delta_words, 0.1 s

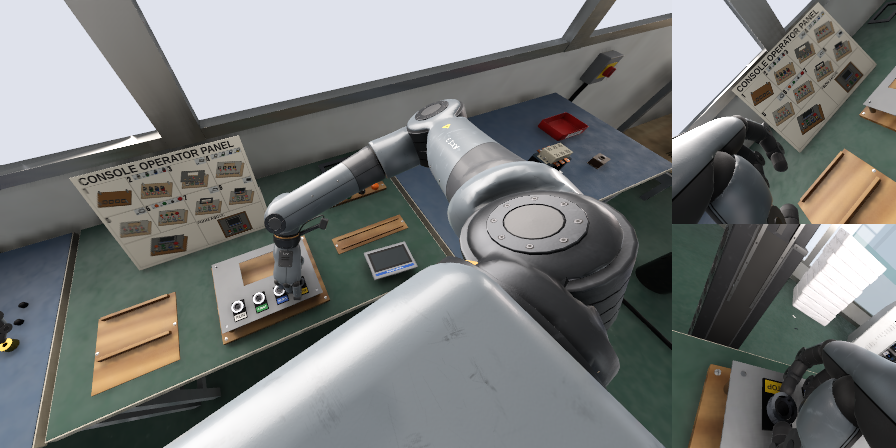R -107 658 230, 0 100 -1, -7 -1 -100, 13, tips 17 27 108, 26 70 109, 6 44 74, -13 40 67. L -530 425 29, 0 100 0, 14 0 -99, 19, tips 18 -21 108, 26 -70 109, 6 -44 75, -13 -40 67. Base. Head -33 57. Camera 715, 0 84 54, 100 0 0

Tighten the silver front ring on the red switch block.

R right 2 up 1 away 1 tipnear 1 cw 25 close 13t502515494i499483492m500500497r500500497 L right 1 tipaway 0 open 1t501500500i500500500m500500500r500500500 B500500500 E500500
